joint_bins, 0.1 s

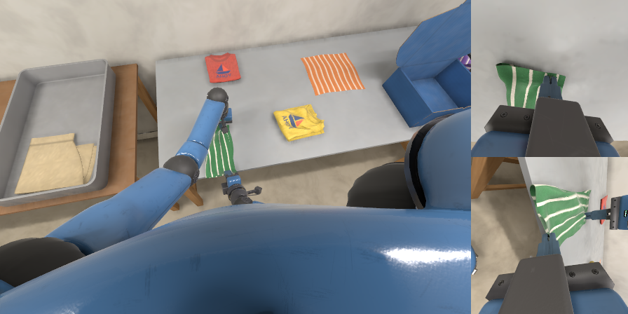R joints -59 -27 112 -46 -57 -16, 349 -34 816, 77 11 -62, 63 -5 77, 3. L joints -28 35 53 0 -84 20, 589 -53 815, 7 -4 -100, -14 -99 3, 2. Torso joints 692. Base. Camera 88 -12 1594, 39 -8 -92, -20 -98 0

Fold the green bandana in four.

127 128 129 130 126 125 11 129 126 131 128 127 127 10 128 128 128 128
